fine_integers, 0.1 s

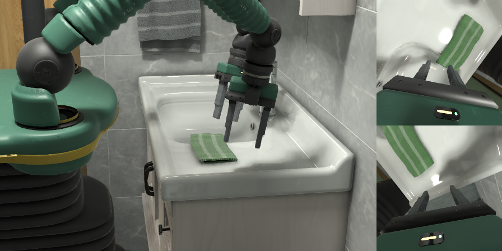R 500 -48 881, -16 3 -99, 94 -31 -16, 65. L 525 215 852, -26 -13 -96, -92 -28 28, 51. Base. Camera 134 -1317 1376, 17 93 -33, 98 -18 1
50003,-4799,88064,-24441,-17733,1683,6468,52451,21548,85231,23141,-17021,-1861,5073,0,0,0

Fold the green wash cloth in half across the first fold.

48661,-8364,88679,-26324,-15327,1362,7973,51302,22444,85526,24327,-13560,-1475,5073,-6,5,-2
